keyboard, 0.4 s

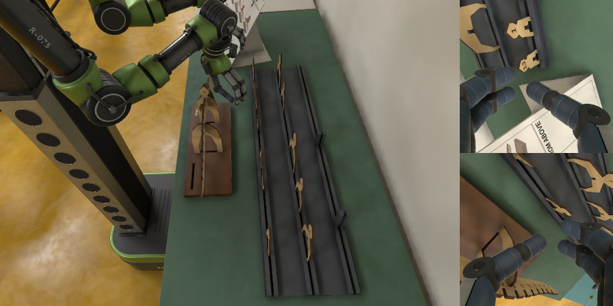R -38 616 661, 31 88 -36, 74 -46 -49, 12, tips 0 1 141, 12 32 147, -12 29 147. L -24 675 1018, 49 87 -3, -83 48 29, 11, tips 0 -1 140, 12 -29 147, -12 -29 147. Base. Camera 810, -5 80 59, 100 7 0

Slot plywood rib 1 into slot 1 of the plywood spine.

R> d63 f8 s91 k1 q14 l2 L> d20 f2 s19 i3 e7
